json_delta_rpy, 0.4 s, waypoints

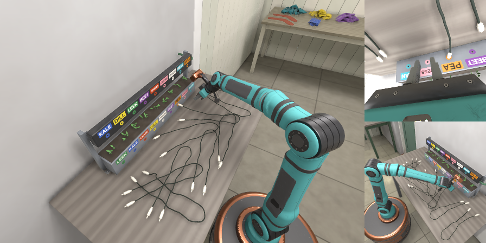R 776 -182 83, 61 16 -78, -24 97 1, 26. Camera 128 497 833, 53 -45 -72, -66 -75 -2

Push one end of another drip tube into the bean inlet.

{"arm": {"position": {"x": 26.9, "y": -127.5, "z": -13.1}, "rotation": {"roll": -1.6, "pitch": 5.4, "yaw": -0.1}}}
